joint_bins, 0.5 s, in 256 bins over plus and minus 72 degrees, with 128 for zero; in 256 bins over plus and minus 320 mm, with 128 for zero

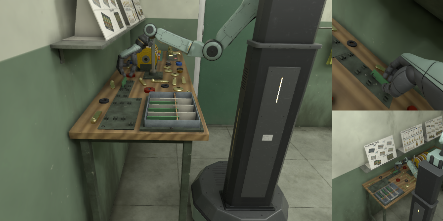R joints -77 29 80 18 -73 -22, 153 681 61, -7 5 -100, -18 98 6, 14, tips 19 39 148, 31 73 150, 8 73 150, -14 48 80. Torso joints 676. Base. Camera -1053 483 407, 90 -2 -43, -1 -100 2

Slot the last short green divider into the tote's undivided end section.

126 130 124 113 134 144 32 128 128 128 128 128 128 128 128 128 128 128 128 128 128 128 128
